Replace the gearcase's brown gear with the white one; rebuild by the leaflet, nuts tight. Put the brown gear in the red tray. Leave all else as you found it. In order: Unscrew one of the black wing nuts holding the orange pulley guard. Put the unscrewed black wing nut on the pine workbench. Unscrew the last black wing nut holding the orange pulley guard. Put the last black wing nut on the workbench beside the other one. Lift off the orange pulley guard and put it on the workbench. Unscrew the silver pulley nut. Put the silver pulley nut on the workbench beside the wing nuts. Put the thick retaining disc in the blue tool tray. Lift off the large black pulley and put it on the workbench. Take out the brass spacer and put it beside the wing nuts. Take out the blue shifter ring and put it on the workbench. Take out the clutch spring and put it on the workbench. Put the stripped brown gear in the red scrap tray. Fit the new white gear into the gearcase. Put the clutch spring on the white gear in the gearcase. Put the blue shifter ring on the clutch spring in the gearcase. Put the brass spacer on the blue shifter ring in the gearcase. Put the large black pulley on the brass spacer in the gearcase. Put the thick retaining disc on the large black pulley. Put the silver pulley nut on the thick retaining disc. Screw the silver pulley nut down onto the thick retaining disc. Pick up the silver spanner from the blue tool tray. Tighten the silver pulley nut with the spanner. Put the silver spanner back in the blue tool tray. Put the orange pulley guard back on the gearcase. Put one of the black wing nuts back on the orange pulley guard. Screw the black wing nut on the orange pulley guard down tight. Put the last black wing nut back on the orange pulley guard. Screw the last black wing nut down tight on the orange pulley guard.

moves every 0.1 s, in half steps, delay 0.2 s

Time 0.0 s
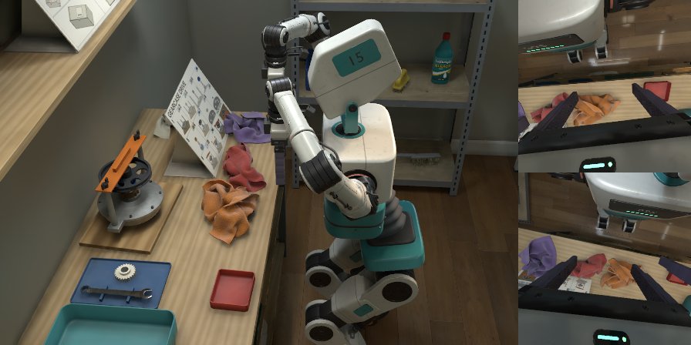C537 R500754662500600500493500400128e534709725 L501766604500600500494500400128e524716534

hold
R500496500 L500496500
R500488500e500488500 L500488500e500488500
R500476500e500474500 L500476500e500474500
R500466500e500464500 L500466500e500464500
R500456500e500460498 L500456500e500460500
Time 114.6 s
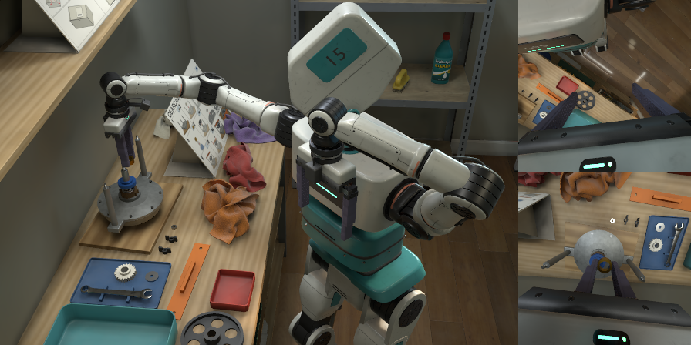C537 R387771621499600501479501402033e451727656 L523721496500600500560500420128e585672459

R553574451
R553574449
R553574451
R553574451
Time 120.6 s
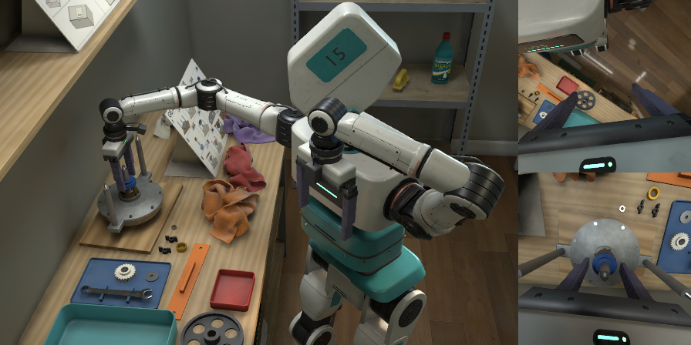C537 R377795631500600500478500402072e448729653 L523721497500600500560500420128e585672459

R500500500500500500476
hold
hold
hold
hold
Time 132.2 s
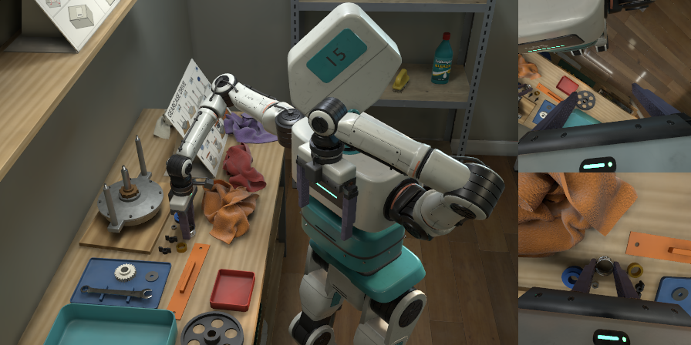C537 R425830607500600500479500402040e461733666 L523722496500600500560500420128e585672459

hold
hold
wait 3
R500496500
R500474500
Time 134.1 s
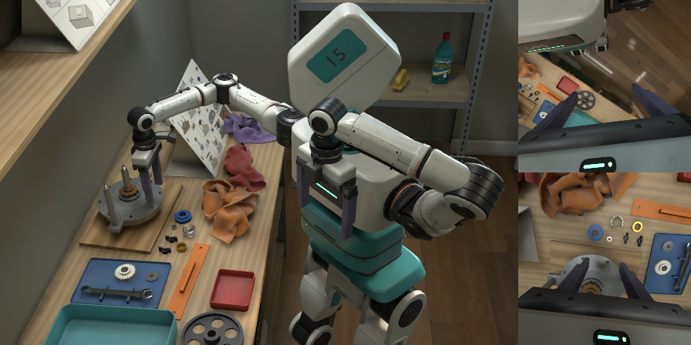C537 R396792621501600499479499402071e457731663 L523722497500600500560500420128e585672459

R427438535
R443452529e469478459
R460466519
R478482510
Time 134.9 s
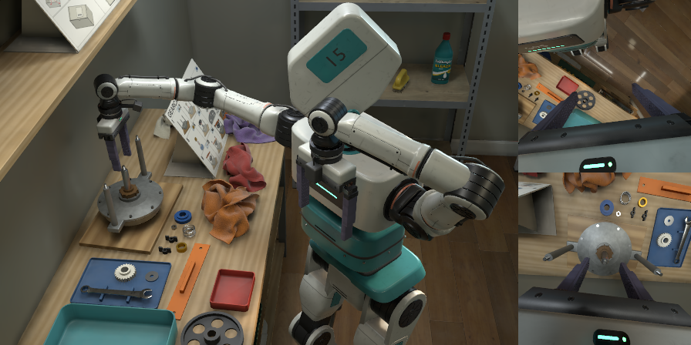C537 R377774631500600500479500402071e447726651 L523721496500600500560500420128e585672459

R500518500
R500538500
R500558502
R500568502
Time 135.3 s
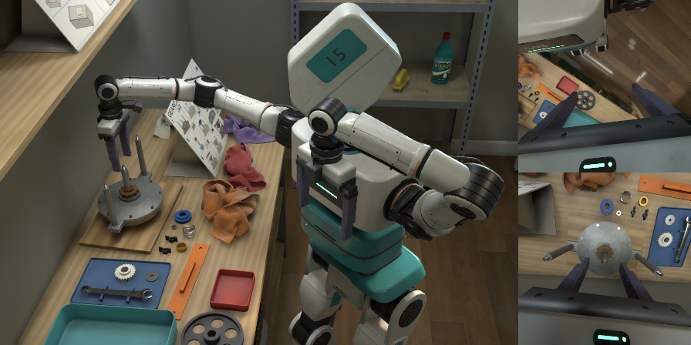C537 R377777631500600500479500402071e447727652 L523721496500600500560500420128e585672459

R500574500
R500572500
R500566500
R500558500
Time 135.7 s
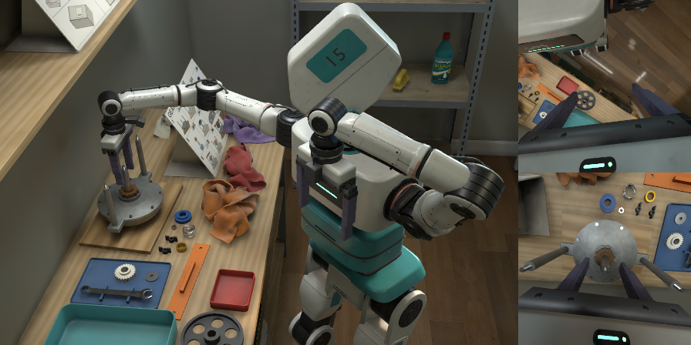C537 R377792631500600500479500402071e448731653 L523721497500600500560500420128e585672459

R500544500
R500528500
R500512500
hold
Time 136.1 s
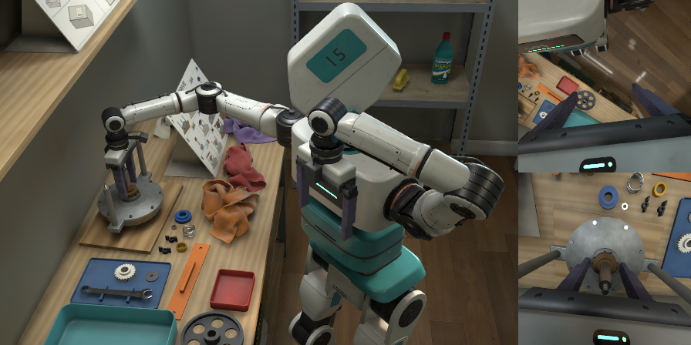C537 R377804631500600500479500402071e448733653 L523721497500600500560500420128e585672459

R500500500
R500500500500500500483
hold
hold
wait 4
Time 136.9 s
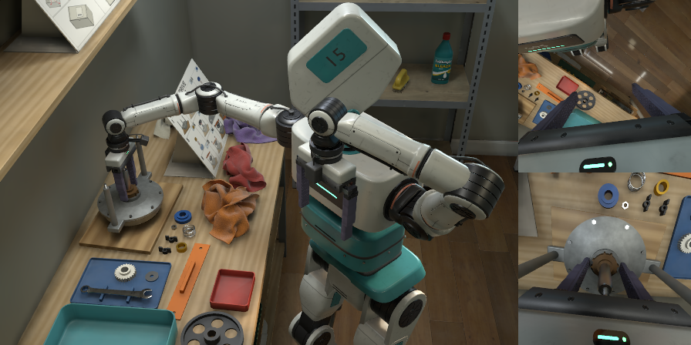C537 R377805631500600500479500402071e448733653 L523721496500600500560500420128e585672459

hold
hold
R500500500500500500492
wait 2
R500478500
R500454500
R500438500
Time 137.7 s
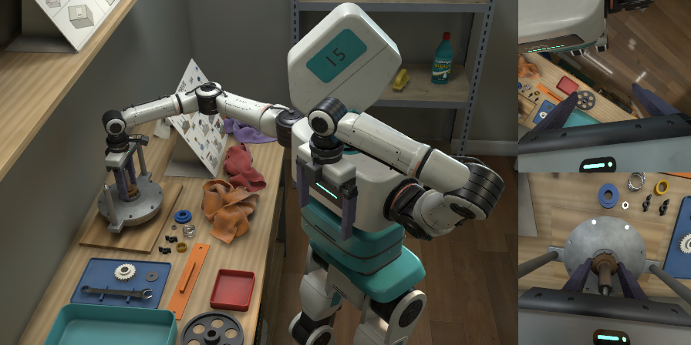C537 R377804631500600500479500402061e448732653 L523722497500600500560500420128e585672459

R500432500
R500430500
R500430500e496480492
R500432500e496476490
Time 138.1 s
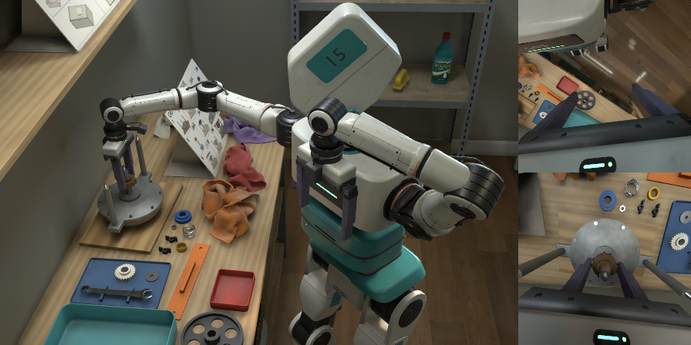C537 R377790631500600500479500402061e448730653 L523722496500600500560500420128e585672459

R502432498502498500500
R510434488502488500500
R522442478500476500500
R537468463500462500500
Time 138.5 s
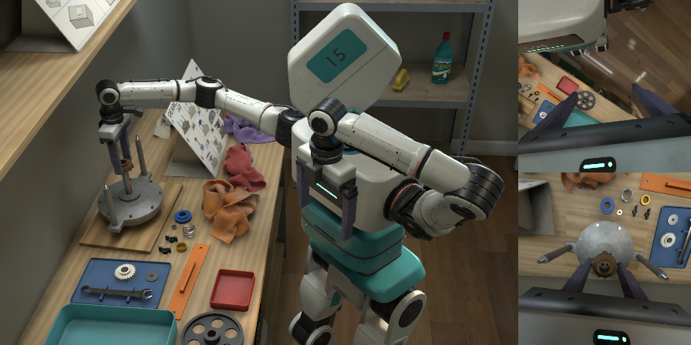C537 R377775630500600500481500402061e447725651 L523722496500600500560500420128e585673459

R549496449500450498500
R559520439500440498500
R565536431498432498500
R569544429498430498500
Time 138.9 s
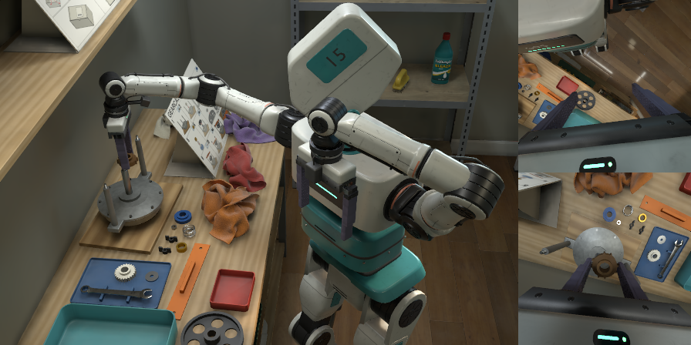C537 R386770621499600501513501401061e450727655 L523721497500600500560500420128e585673459

R569544429498430498500
R569544427498428498500
R569546427500428498500
R571544427500428498500
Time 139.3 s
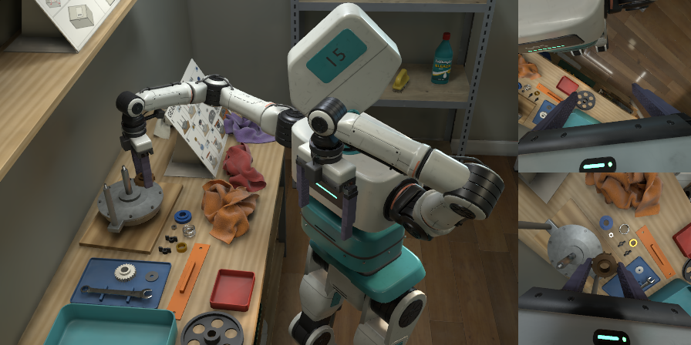C537 R401779606499600501562501421061e452729658 L523721497500600500560500420128e585673459

R569544427498428498500
R569544429498430498500e488500484
R569544429498430498500e481496474
R567542429498430500500
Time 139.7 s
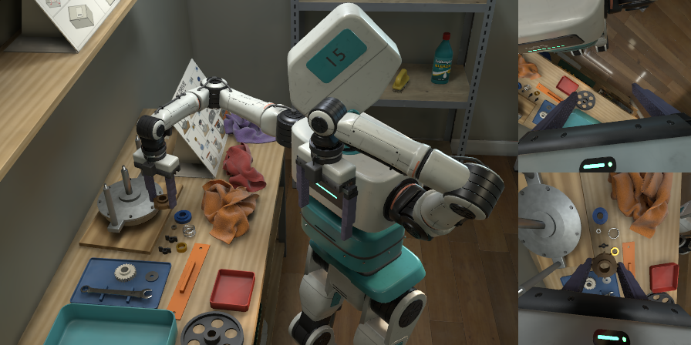C537 R416789590499600500594501466061e450730655 L523721496500600500560500420128e585672459

R567542429500430500500
R569542429500430498500
R569542429498430498500
R569542429498430498500
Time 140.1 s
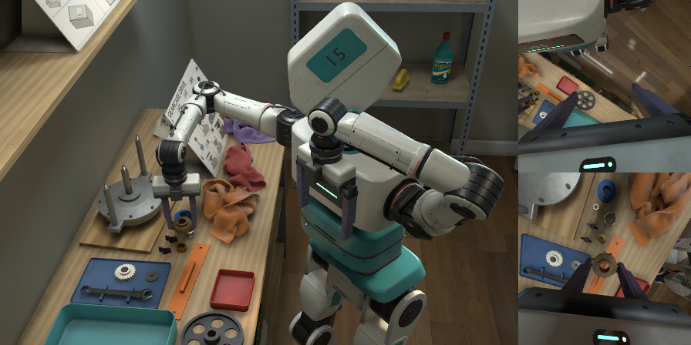C537 R431798574499600501598501519061e443731646 L523722497500600500560500420128e585672459

R567542429498430500500e467508429
R567542429498430500500e468506423
R567540431498430500500e474516416
R567540431500432500500e478524408
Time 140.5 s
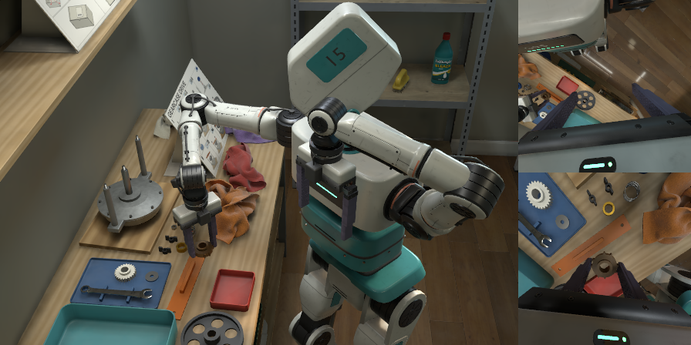C537 R446808558500600500574500567061e436733630 L523722496500600500560500420128e585673459

R563538435500436500500e484520410
R549530449498450498500e493518434
R531520465498466498500e497508456
R516510484498482500500e500504478
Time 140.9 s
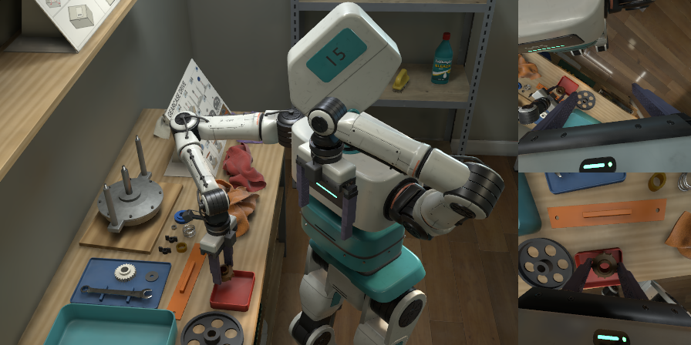C537 R460817543500600501532500595061e433737611 L523722496500600500560500420128e585672459

hold
hold
hold
R500500500
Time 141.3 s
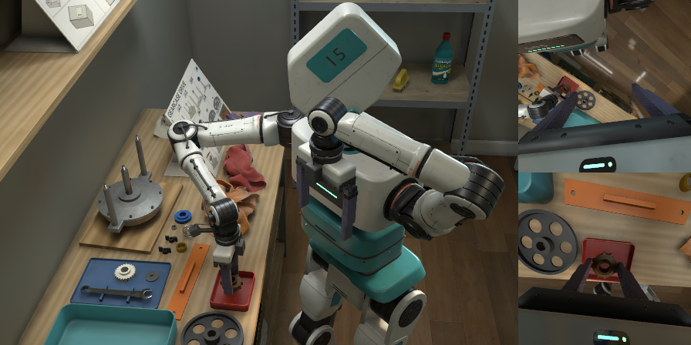C537 R463819540500600499521501598061e432738608 L523721497500600500560500420128e585672459

hold
hold
R504512504
R506526508
R504536506
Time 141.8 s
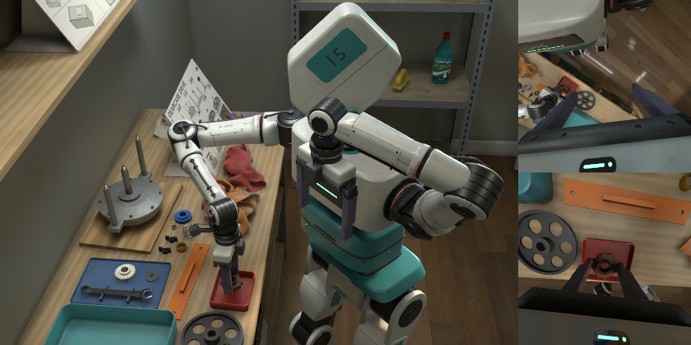C537 R463820541500600500521500598061e432739608 L523722496500600500560500420128e585672459

R502538504
R500532502
R500524500500500500500
hold
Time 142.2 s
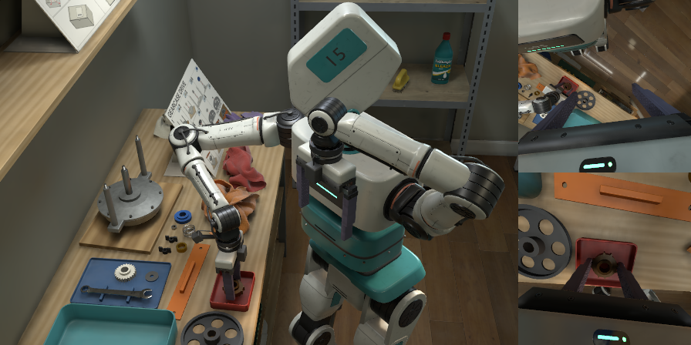C537 R464827542500600500521500598061e433743608 L523722496500600500560500420128e585672459

R500504500
hold
R500502500
R500500500
hold
hold
hold
R500500500500500500510
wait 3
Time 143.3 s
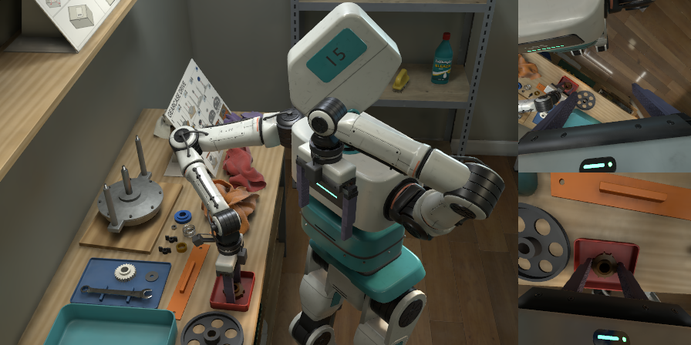C537 R464829542500600500521500598061e433743608 L523721496500600500560500420128e585672459

hold
hold
hold
R500482500
R500460500500500500505
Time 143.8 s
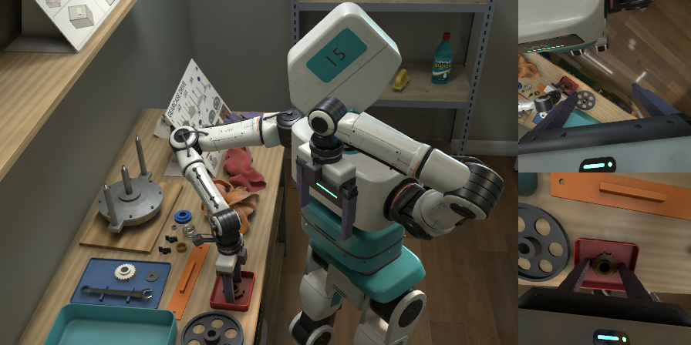C537 R464829542500600500521500598071e433743608 L523721496500600500560500420128e585672459

R494440500500504500500
R482430504500512500500
R462446511500526500500
R440470515502542500500
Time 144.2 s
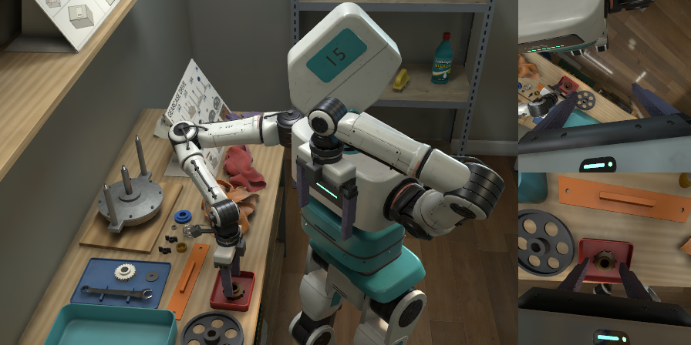C537 R462817542500600499525501597076e433738610 L523722496500600500560500420128e585672459

R418490520502558498500
R404504524500566500500
R398510526500570500500e507494540
R396510526500572500500
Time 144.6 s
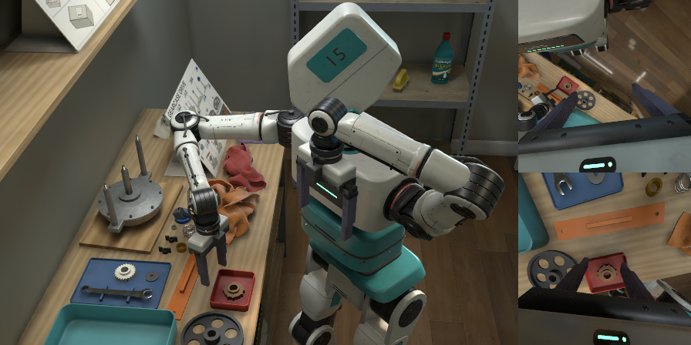C537 R445813546500600500561500579076e434736620 L523722496500600500560500420128e585672459

R396508526500572502500
R398510526500572502500
R398510526500570502500
R398510526500570502500
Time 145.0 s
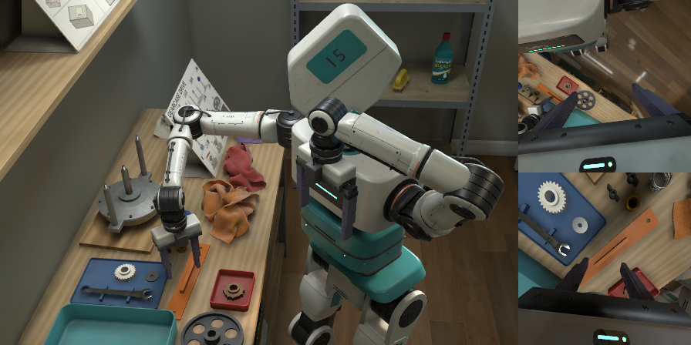C537 R423815552501600500594500534076e435736625 L523721496500600500560500420128e585673459

R398510526502572502500
R398510526502570502500e496500480
R400508526500568502500e493498474
R404508524500566502500
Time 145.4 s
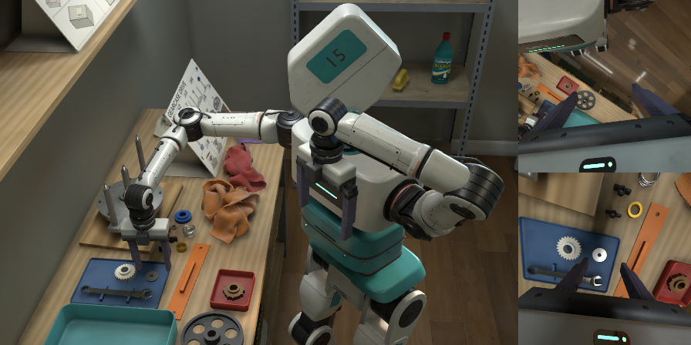C537 R400817558501600500598499480076e434737623 L523721497500600500560500420128e585672459

R422508520500554502500
R446504511500538502500
R470502505500520502500
hold
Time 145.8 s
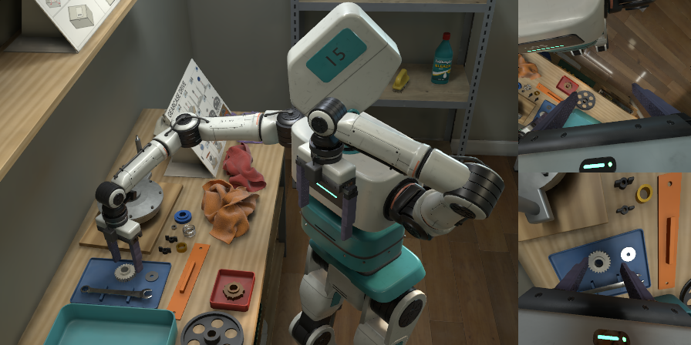C537 R383819562501600500582499442076e433738617 L523722496500600500560500420128e585672459

R498500500500500502500
hold
R500500500
hold
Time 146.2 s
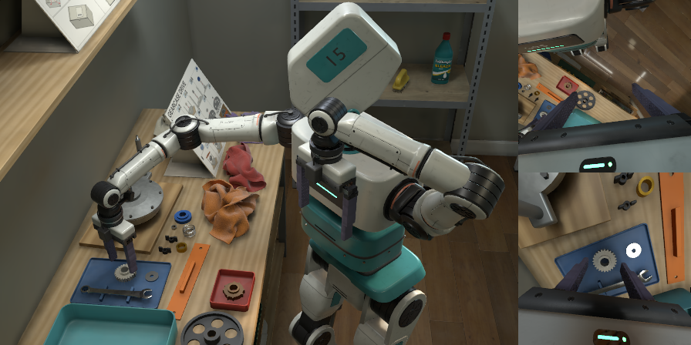C537 R382819563500600500580500440076e433739616 L523721497500600500560500420128e585672459

hold
R500514498
R500528498
R500534498
R500534500
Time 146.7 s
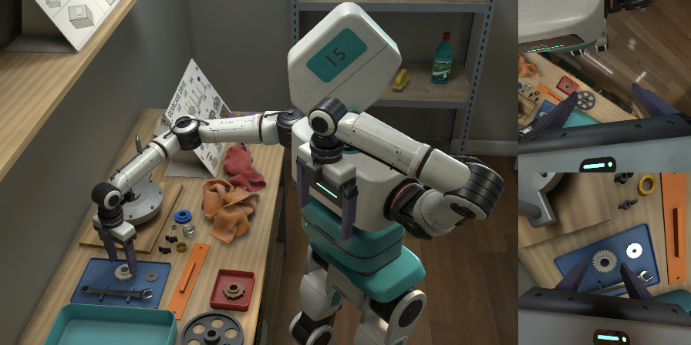C537 R382822562500600500580500440076e433740615 L523721497500600500560500420128e585672459

R500530500
R500520500
R500510500
hold
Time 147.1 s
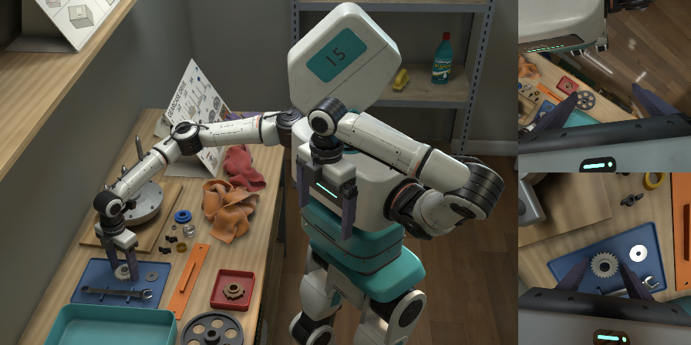C537 R382828562500600500580500440076e433743614 L523722497500600500560500420128e585672459

hold
R500500498500500500479
hold
R500500500
hold
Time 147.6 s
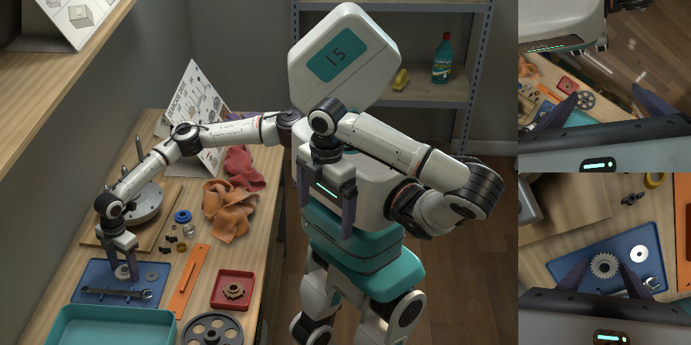C537 R382829562500600500580500440063e433743614 L523722496500600500560500420128e585672459

hold
hold
R500478502
R502454506500502500500
R506434520500504500500
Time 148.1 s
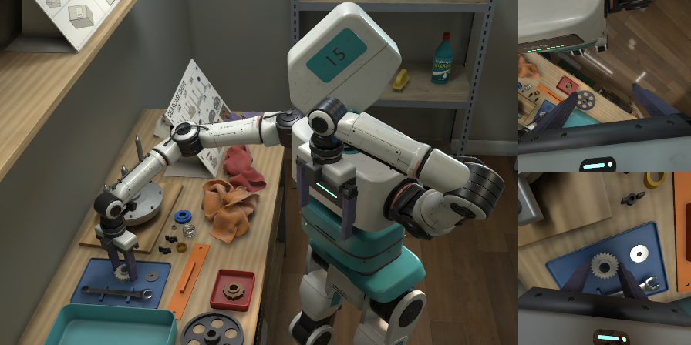C537 R382828562500600500580500440061e433742615 L523722496500600500560500420128e585672459

R511422536500508500500e505458550
R511414544500510500500
R513416548500510498500
R513430556502512498500
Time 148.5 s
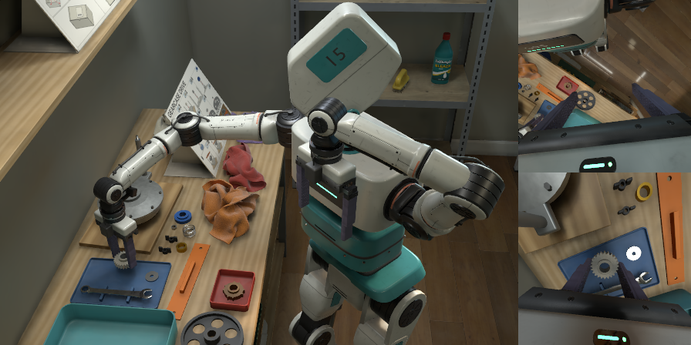C537 R383813568499600500577501437061e435734625 L523721497500600500560500420128e585672459

R511442566502514498500
R509448576500516498500
R506446582500518498500
R502444586500518498500
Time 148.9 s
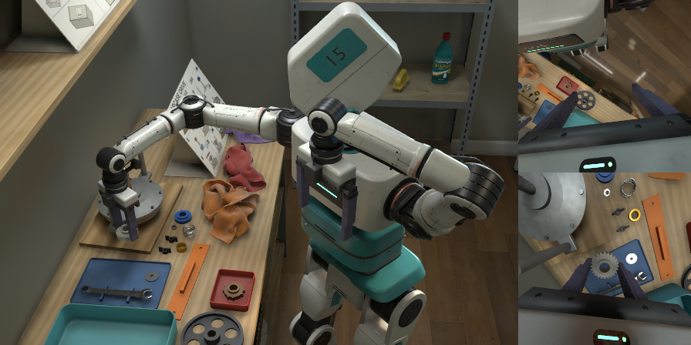C537 R386798581499600500571501430061e439730637 L523722496500600500560500420128e585672459

R498446586500518498500
R492446584502520500500
R488448584502520500500
R484452580502518500500
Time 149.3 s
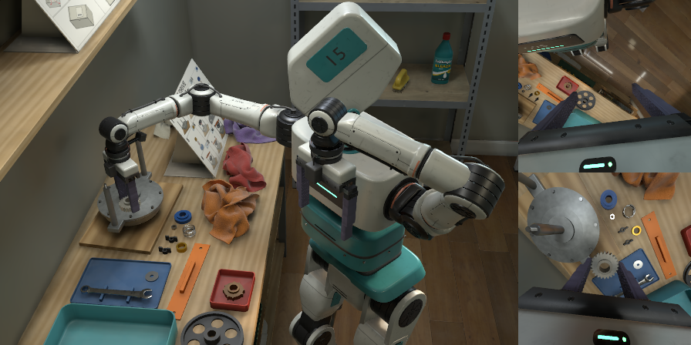C537 R386786600500600499560500420061e445728648 L523722497500600500560500420128e585672459

R480460578502516500500
R474472581500518500500
R472484581500518500500
R475492566502514500500
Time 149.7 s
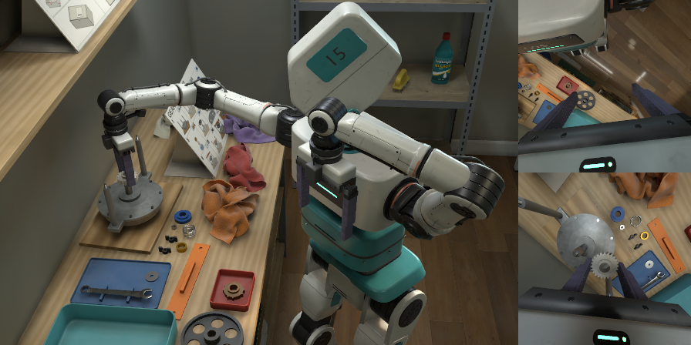C537 R382776618500600500549500413061e447727651 L523722496500600500560500420128e585672459

R481494544502510502500
R488498520502506502500
hold
R500500500
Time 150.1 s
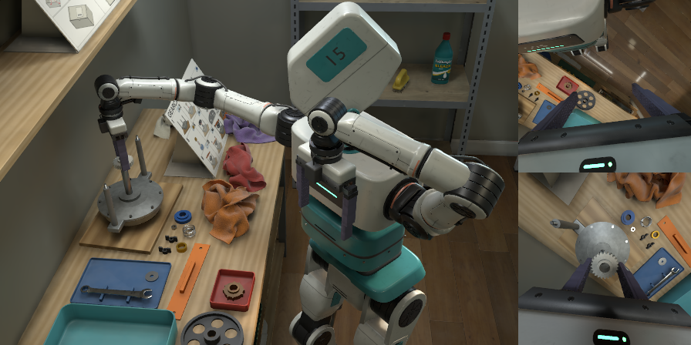C537 R377774631500600500540500408061e447726651 L523722497500600500560500420128e585672459

hold
hold
R498520500
R498540500e504504506
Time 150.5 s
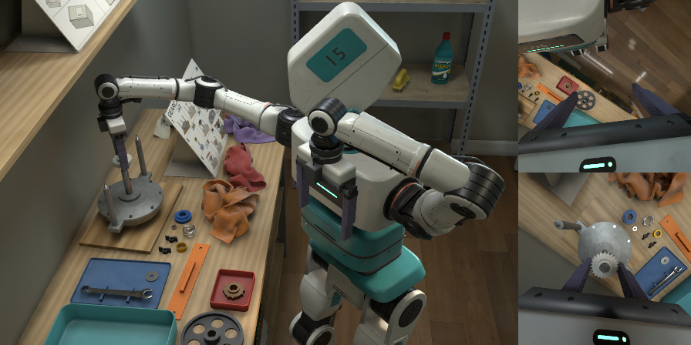C537 R377774631500600500539500408061e447726651 L523721497500600500560500420128e585672459

R498542500e504502506
R500534498
R500536498
R500546500
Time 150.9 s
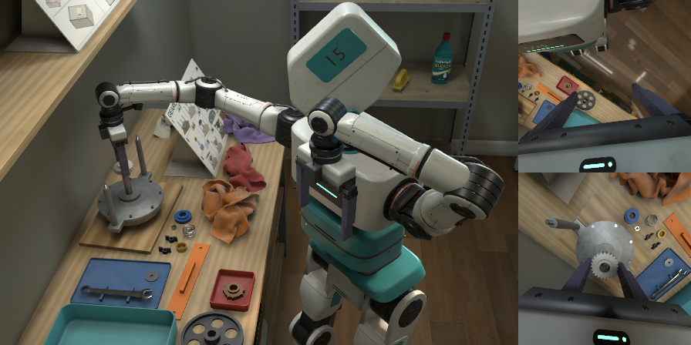C537 R377782630500600500539500408061e448727652 L523722496500600500560500420128e585672459

R500558500
R500564500
R500562502
R500558500
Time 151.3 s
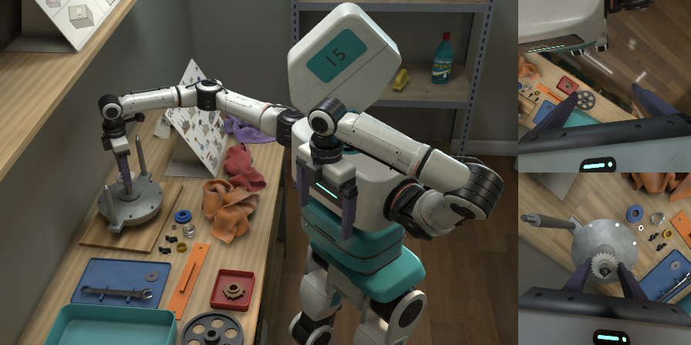C537 R377795630500600500539500408061e448730653 L523721497500600500560500420128e585672459

R500544500
R500526500
R500512500
hold
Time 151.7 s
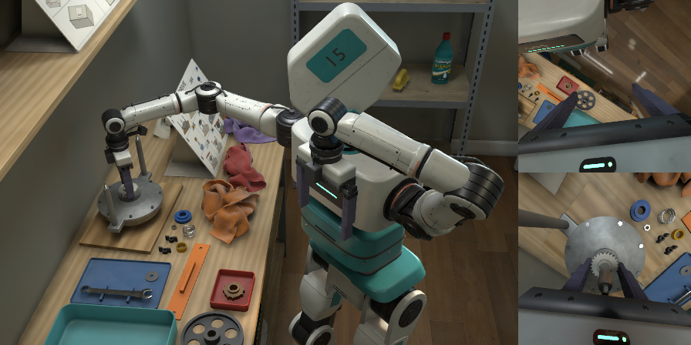C537 R377805631500600500539500408061e448732653 L523721497500600500560500420128e585672459

hold
hold
R500502500500500500515
hold
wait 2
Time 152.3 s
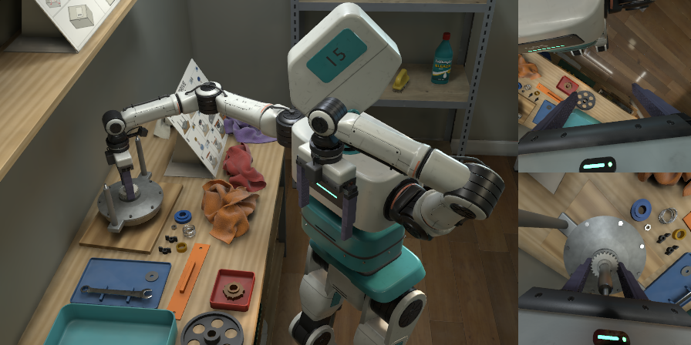C537 R377805631500600500539500408061e448732653 L523722496500600500560500420128e585672459

hold
hold
R500486500
R500464500
